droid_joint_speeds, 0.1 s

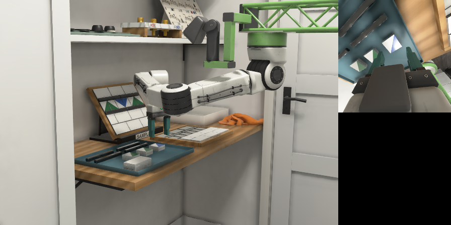R joints -67 78 85 106 -80 -98 -18, 746 96 76, -1 -1 -100, -33 -94 1, 63. Torso joints 395. Base. Camera -282 1457 438, 58 -80 -16, -81 -58 1

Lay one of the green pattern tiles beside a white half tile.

[-0.27, 0.01, -0.02, -0.19, -0.01, 0.06, -0.19, 0.33, 0.004, 0.000, 0.000, 0.00]
